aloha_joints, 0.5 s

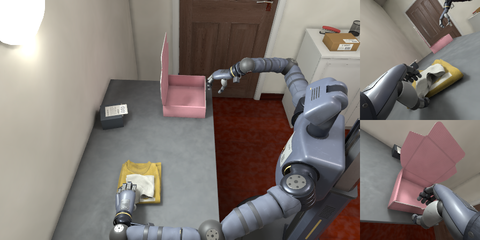R joints 90 70 -69 122 65 -78 52, 524 -287 965, 17 0 -98, 98 1 17, 39, tips 15 20 124, 21 74 125, 4 74 125, -13 75 122, -28 76 109. L joints 67 45 -49 31 134 -85 -90, 656 374 838, 24 -54 -81, -33 74 -59, 59, tips 15 -11 125, 21 -85 125, 4 -85 125, -12 -86 122, -28 -88 109. Torso joints 534. Base. Camera 255 853 1879, 27 -66 -70, -92 -39 1
[1.173, 0.777, -0.848, 0.543, 2.337, -1.480, -1.573, 0.61, 0.015, -0.011, 0.125, 0.021, -0.085, 0.125, 0.004, -0.085, 0.125, -0.012, -0.086, 0.122, -0.028, -0.088, 0.109, 1.578, 1.230, -1.213, 2.137, 1.133, -1.356, 0.900, 0.41, 0.015, 0.020, 0.124, 0.021, 0.074, 0.125, 0.004, 0.074, 0.125, -0.013, 0.075, 0.122, -0.028, 0.076, 0.109, 0.534, 0.000, 0.000, 0.000]

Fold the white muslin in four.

[1.200, 0.776, -0.845, 0.538, 2.323, -1.490, -1.551, 0.49, 0.015, -0.020, 0.124, 0.021, -0.077, 0.125, 0.004, -0.079, 0.125, -0.012, -0.077, 0.122, -0.028, -0.078, 0.109, 1.577, 1.230, -1.213, 2.136, 1.133, -1.355, 0.899, 0.41, 0.015, 0.020, 0.124, 0.021, 0.073, 0.125, 0.004, 0.073, 0.125, -0.013, 0.075, 0.122, -0.028, 0.076, 0.109, 0.534, 0.000, 0.000, 0.000]
